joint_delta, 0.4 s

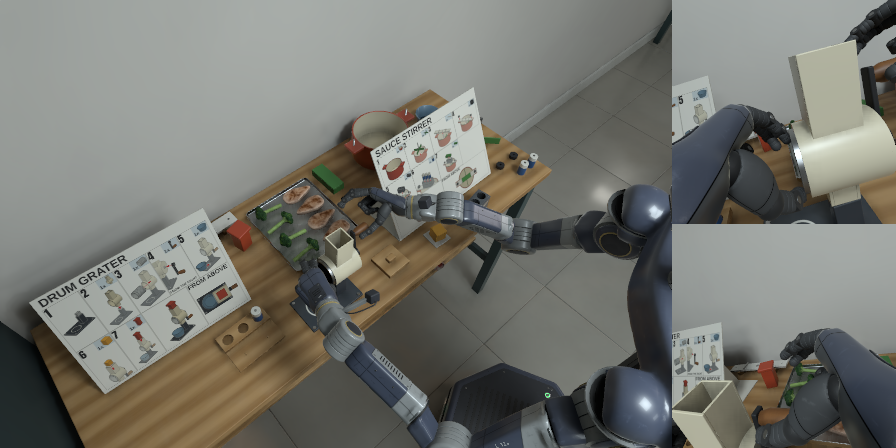R joints 21 42 -40 94 8 -50 78, 671 -75 228, 60 65 -48, 80 -52 29, 80, tips 15 -1 124, 23 94 125, 6 94 125, -10 40 66, -21 39 59. L joints 26 58 -50 63 80 -42 -16, 701 65 143, 24 -58 -78, -80 33 -50, 52, tips 15 -13 124, 24 -80 125, 6 -80 125, -10 -40 66, -22 -39 59. Torso joints 569. Base. Camera 421 579 1173, 24 -53 -81, -92 -40 -1

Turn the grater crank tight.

R512551504333581627441499t500500500i500500500m500500500r500500499l500500499 L497500498501501498499500t500500501i502500500m500500500r500500500l500500500 B500500500
